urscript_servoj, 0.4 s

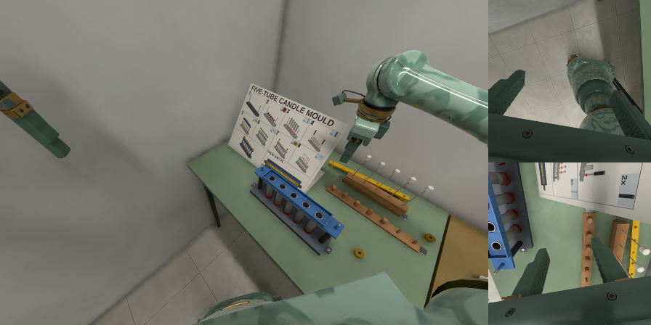R joints 79 73 -63 112 134 -126 40, 416 -386 1042, -1 -1 -100, 67 -74 0, 55. L joints 140 60 -106 114 164 -127 99, 384 287 1204, 0 1 -100, 0 -100 -1, 110. Torso joints 342. Base. Camera 142 -16 1377, 66 -14 -74, -21 -98 0
servoj([1.3717, 1.2804, -1.1056, 1.9540, 2.3305, -2.2058, 0.6952]) # right
rq_move(127) # right
servoj([2.4474, 1.0438, -1.8484, 1.9889, 2.8571, -2.2233, 1.7351]) # left
rq_move(0) # left
set_torso([0.342])
set_base([0.000, 0.000, 0.0000])

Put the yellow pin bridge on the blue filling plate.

servoj([1.3342, 1.3882, -1.0494, 1.7204, 2.3110, -2.2060, 0.4036]) # right
servoj([2.4475, 1.0429, -1.8487, 1.9891, 2.8573, -2.2234, 1.7358]) # left
set_base([0.000, 0.000, 0.0003])
